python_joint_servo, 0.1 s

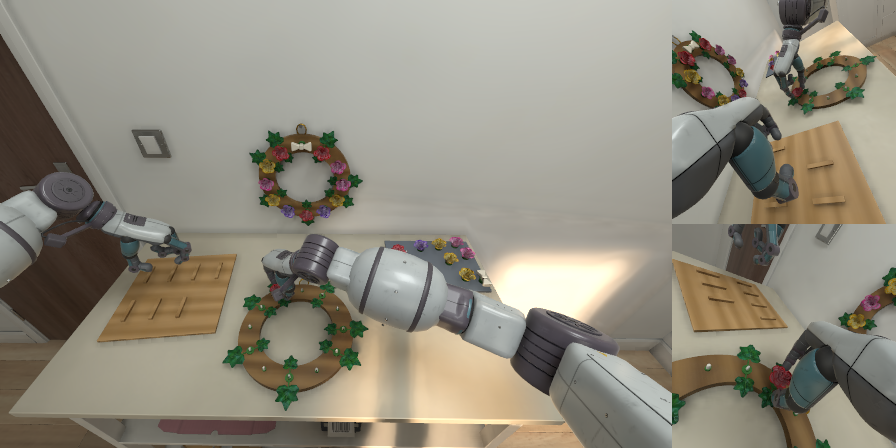R joints 73 22 -72 99 33 -56 32, 699 155 52, 11 10 -99, 73 67 15, 24, tips 21 27 154, 22 87 155, 9 54 90. L joints 67 64 -45 86 104 -72 -60, 694 439 143, 0 0 -100, -35 94 0, 31, tips 24 -23 135, 24 -93 136, 8 -55 93. Torso joints 492. Base. Head 0 38. Camera 195 0 670, 79 0 -62, 0 -100 0
right.servo_j([1.282, 0.390, -1.259, 1.729, 0.578, -0.981, 0.561])
right.gripper.move(0.024)
right.move_thumb(0.021, 0.027, 0.154)
right.move_index(0.022, 0.087, 0.155)
right.move_middle(0.009, 0.054, 0.090)
left.servo_j([1.178, 1.125, -0.793, 1.509, 1.810, -1.256, -1.042])
left.gripper.move(0.031)
left.move_thumb(0.024, -0.023, 0.135)
left.move_index(0.024, -0.093, 0.136)
left.move_middle(0.008, -0.055, 0.093)
torso.move(0.492)
base.move(0.000, 0.000, 0.000)
head.move(0.000, 0.665)

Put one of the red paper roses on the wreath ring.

right.gripper.move(0.025)
right.move_thumb(0.021, 0.027, 0.153)
right.move_middle(0.008, 0.054, 0.091)
left.gripper.move(0.030)
